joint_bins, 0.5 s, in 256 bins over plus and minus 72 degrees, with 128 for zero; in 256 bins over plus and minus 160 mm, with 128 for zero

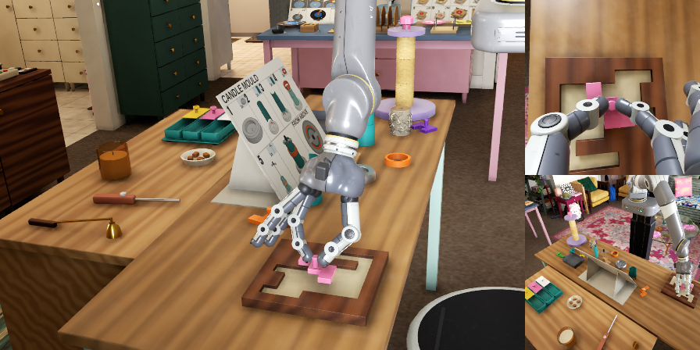R joints -39 66 25 96 60 -13 -7, 390 591 74, 13 46 -88, 99 -9 10, 7, tips 0 -17 175, 30 100 174, 0 13 178, -30 100 174. Torso joints 887. Base. Camera 115 1490 613, 35 -86 -38, -93 -35 -6

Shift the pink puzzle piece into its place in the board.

128 128 128 127 128 128 128 0 128 128 128 128 125 129 128 128 128 128 127 129 128 128 128 128
